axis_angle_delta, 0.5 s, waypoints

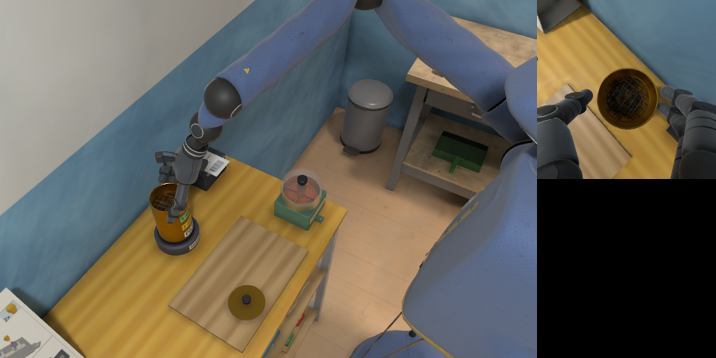R 792 321 1018, 28 37 -89, 80 -60 0, 112, tips 0 -68 177, 15 66 178, -15 66 178. Camera 86 732 1999, 42 -49 -76, -75 -66 0

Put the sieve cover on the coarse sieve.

position: -6.7 0.6 6.8; rotation: -0.81 0.59 0.00 3.9; gripper: 7.9; thumb: 0.0 1.4 0.0; index: 0.0 -2.1 0.0; middle: 0.0 -2.1 0.0
